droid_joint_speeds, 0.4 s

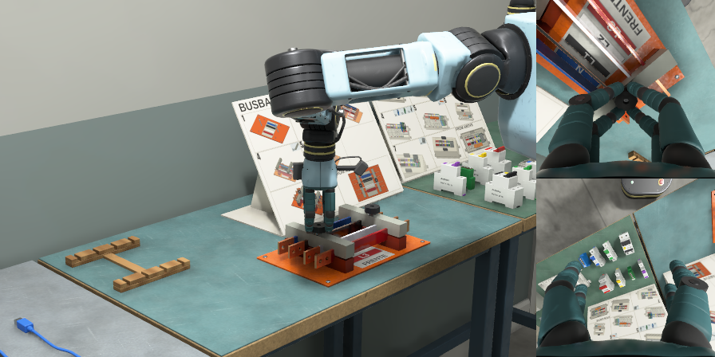R joints 95 39 -82 87 94 -102 -41, 519 -178 1139, 0 0 -100, 0 100 0, 112, tips 19 -66 131, 19 66 131, -19 66 131, -19 -66 131. L joints 20 89 -43 123 -104 71 -164, 347 367 928, -1 0 -100, -94 33 1, 3, tips 19 9 130, 19 -10 131, -19 -8 130, -19 9 130. Torso joints 784. Base. Camera -1103 994 1511, 90 -32 -30, -34 -94 0

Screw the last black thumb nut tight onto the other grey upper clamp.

[0.00, 0.00, 0.00, 0.00, 0.00, 0.00, 0.00, 0.00, 0.000, 0.000, 0.000, 0.000, 0.000, 0.000, 0.000, 0.000, 0.000, 0.000, 0.000, 0.000, 0.00, 0.00, 0.00, 0.00, 0.00, 0.00, 0.00, 0.79, 0.001, 0.021, 0.002, 0.000, -0.020, 0.003, 0.000, -0.023, 0.001, 0.000, 0.020, 0.002, 0.000, 0.000, 0.000, 0.000]
